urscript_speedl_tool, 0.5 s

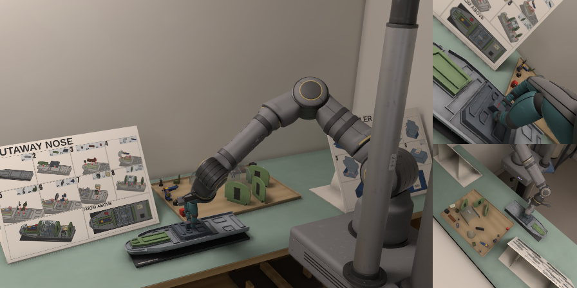R -55 647 1140, 0 100 0, -40 0 92, 1, tips 13 30 104, 14 49 105, 6 38 53. Base. Camera 710, 1 34 94, 100 -2 0

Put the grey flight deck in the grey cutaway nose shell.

speedl(in_tool([0.001, 0.001, -0.015, 0.00, -0.04, 0.00]), a=5)
rq_move(255)
set_thumb([0.000, 0.000, 0.000])
set_index([0.000, 0.000, 0.000])
set_middle([0.000, 0.000, 0.000])
set_base([0.000, 0.000, 0.000])
